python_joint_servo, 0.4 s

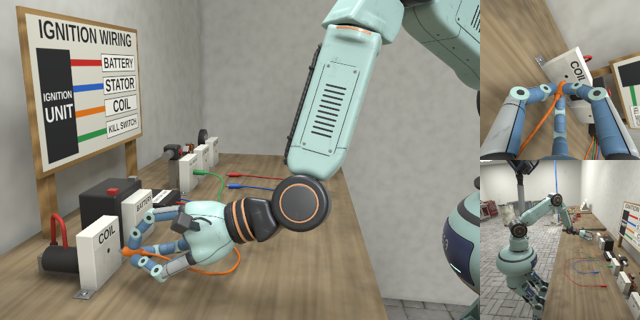R joints -37 49 103 45 -55 40, 599 299 48, 93 0 -36, 18 -87 47, 9, tips 0 -13 144, 11 6 144, -10 6 144. Torso joints 276. Base. Camera 363 813 317, 16 -96 -23, -99 -17 0
arm.servo_j([-0.638, 0.851, 1.800, 0.786, -0.966, 0.699])
arm.gripper.move(0.009)
arm.move_thumb(0.000, -0.013, 0.144)
arm.move_index(0.011, 0.006, 0.144)
arm.move_middle(-0.010, 0.006, 0.144)
torso.move(0.276)
base.move(0.000, 0.000, 0.000)

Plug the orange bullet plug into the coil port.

arm.servo_j([-0.626, 0.847, 1.777, 0.795, -0.918, 0.670])
arm.gripper.move(0.000)
arm.move_thumb(0.000, 0.003, 0.135)
arm.move_index(-0.007, -0.005, 0.132)
arm.move_middle(0.010, -0.009, 0.128)
